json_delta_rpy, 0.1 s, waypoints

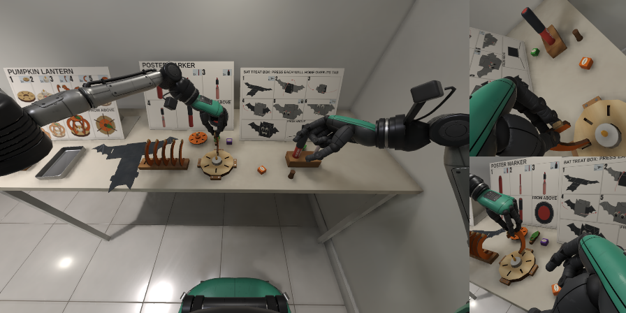R 422 -173 219, -12 75 -65, 99 17 1, 34, tips 15 13 124, 15 81 125, 7 43 74, -10 40 66, -22 39 59. L 593 69 130, 2 -5 -100, -5 100 -5, 0, tips 15 -39 124, 25 -52 126, 5 -53 125, -10 -41 59, -20 -38 54. Base. Head 0 40. Camera 142 0 488, 68 0 -74, 0 -100 0

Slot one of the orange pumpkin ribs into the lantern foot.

{"right": {"position": {"x": 0.5, "y": 0.4, "z": 0.1}, "rotation": {"roll": -0.7, "pitch": -0.2, "yaw": 0.4}, "thumb": {"thumb_x": -0.1, "thumb_y": 0.1, "thumb_z": 0.0}, "index": {"index_x": 0.0, "index_y": 0.5, "index_z": 0.0}, "middle": {"middle_x": 0.0, "middle_y": 0.1, "middle_z": -0.8}, "ring": {"ring_x": 0.0, "ring_y": 0.0, "ring_z": -0.4}, "little": {"little_x": 0.5, "little_y": -1.1, "little_z": -1.1}}, "left": {"position": {"x": 0.3, "y": 0.1, "z": -9.6}, "rotation": {"roll": 0.1, "pitch": -0.1, "yaw": -0.2}, "thumb": {"thumb_x": 4.4, "thumb_y": -30.9, "thumb_z": -15.2}, "index": {"index_x": -6.1, "index_y": 18.5, "index_z": -9.1}, "middle": {"middle_x": 0.4, "middle_y": 12.9, "middle_z": -7.5}, "ring": {"ring_x": -0.2, "ring_y": -0.2, "ring_z": -0.4}, "little": {"little_x": 0.2, "little_y": 0.2, "little_z": 0.3}}, "base": {"forward": -0.1, "left": 0.5, "turn_left": 0.0}, "head": {"pan": 0.1, "tilt": -0.1}}
